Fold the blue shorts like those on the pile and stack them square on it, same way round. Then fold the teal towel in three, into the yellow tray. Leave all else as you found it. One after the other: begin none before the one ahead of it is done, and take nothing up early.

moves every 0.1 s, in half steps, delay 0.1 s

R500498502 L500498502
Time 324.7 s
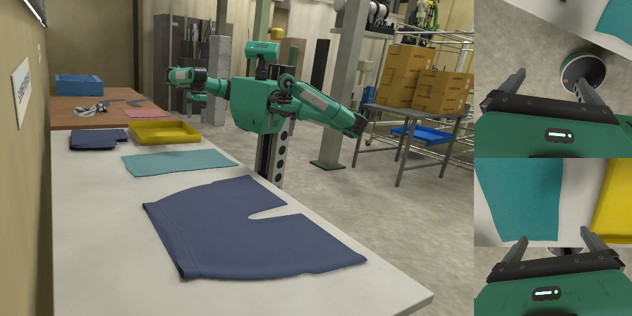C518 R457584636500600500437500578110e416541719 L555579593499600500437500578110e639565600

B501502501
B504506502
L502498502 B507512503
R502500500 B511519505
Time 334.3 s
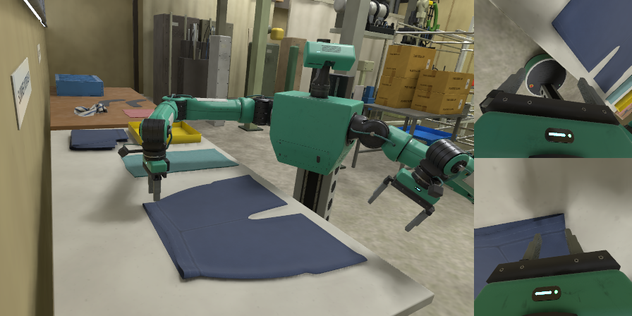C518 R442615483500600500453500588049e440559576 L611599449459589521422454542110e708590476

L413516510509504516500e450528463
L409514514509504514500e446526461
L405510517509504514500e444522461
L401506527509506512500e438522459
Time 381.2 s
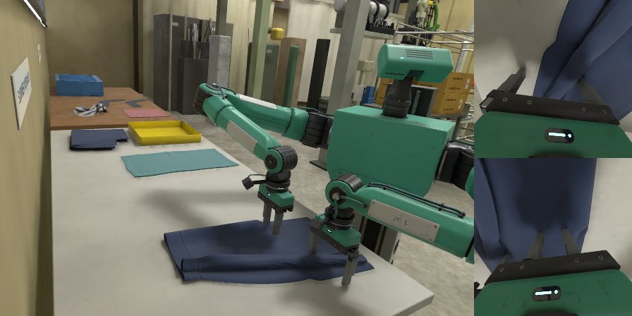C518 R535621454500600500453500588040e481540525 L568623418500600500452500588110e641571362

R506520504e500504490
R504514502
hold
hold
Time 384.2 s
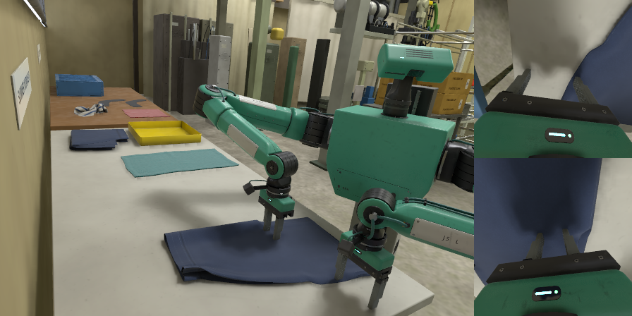C518 R536624455499600500453500588040e481540524 L578623399499600500453500588090e661570357

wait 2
R502496502 L502492498500502500500e498490500
R502486502500502500500 L504482494
R502470502500504500500 L506472492500504500500
R502456500500506500500 L508464490500506500497
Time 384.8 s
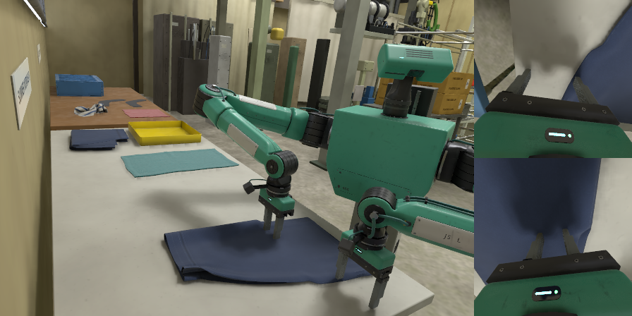C518 R536622455500600500454500589040e481539525 L579620398500600500453500589090e662568356

R502450500500512500500 L509456486500510500500
R502450500500518500500 L509454484500518500497
R500450496500522500500 L507454482500522500500
R498450492500526500503 L505456482500524500496
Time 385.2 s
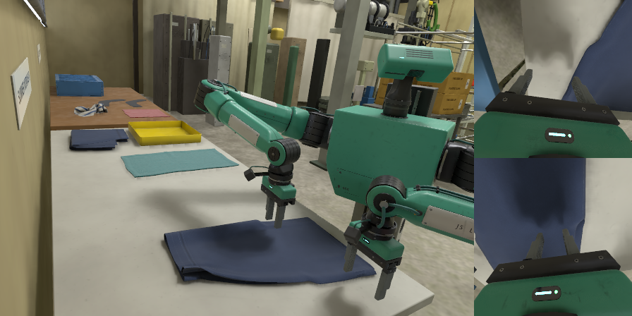C518 R536612455500600500463500593040e482534527 L580611395499600500463500593084e665563356

R497450486500526500500e508472498 L501456482498526500500
R495452482500526500500e510470494 L499456482498528500496
R495454480500526500500 L497458482500526500500
R493456476500526500500 L495460480500526500496
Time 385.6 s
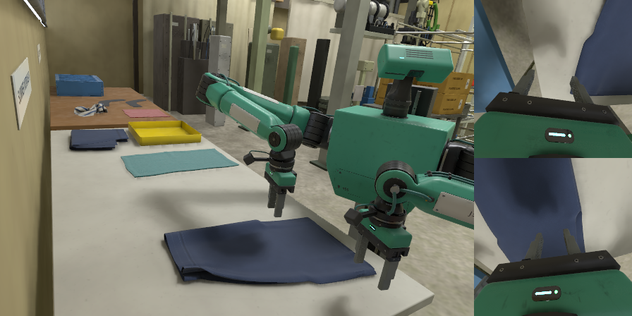C518 R535601451500600500482500598043e484528526 L580602391500600500482500598076e666559356

R491460472500526500500 L491462480500526500500
R490464467500526500500 L489466481500526500496
R490466463500526500500 L487468481500526500500e490482502
R490470461500526500500 L485470479500526500496
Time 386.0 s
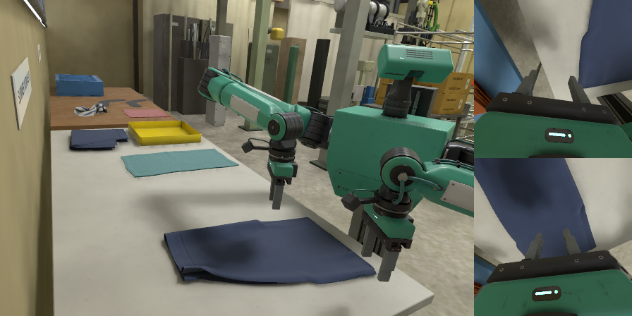C518 R532593444500600500502500600043e486524522 L578594386500600500502500600068e664556356

R488476459498526500500 L483474479498526500500
R486480457498524500500 L481478481498524500500
R488484461500522500500e512488469 L483482485500522500500
R490490467500518500500e511490473 L485486489500518500497
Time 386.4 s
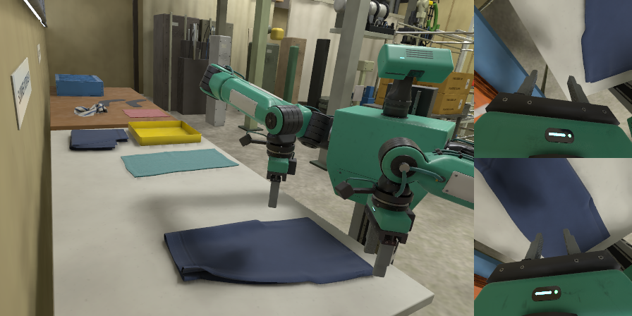C518 R529588435500600500520500598043e488522516 L574589382500600500521500598064e661553357

R493494476500512500500 L490492492500512500500
R497498486500508500500 L492494496500508500500
R500498494
hold
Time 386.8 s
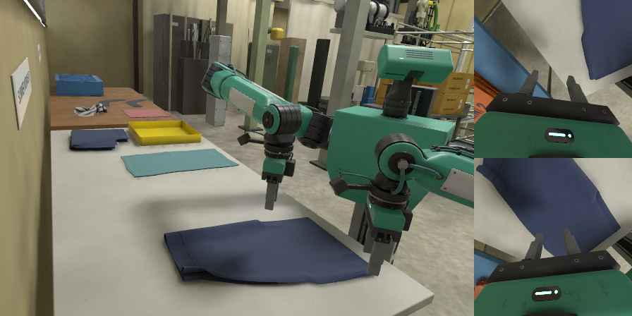C518 R528587430500600500529499596043e489521514 L571588380500600501529499596061e659553357

hold
hold
B499500496
B497501484
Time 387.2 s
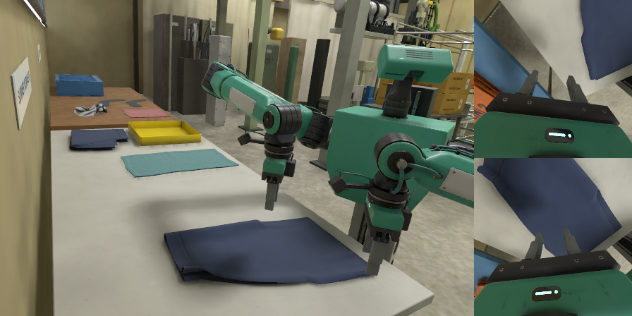C518 R528587430500600500529500596043e489521514 L571588380500600500529500596061e659553357

B495502468
R500498504 B493503453
B490504442
B489504435
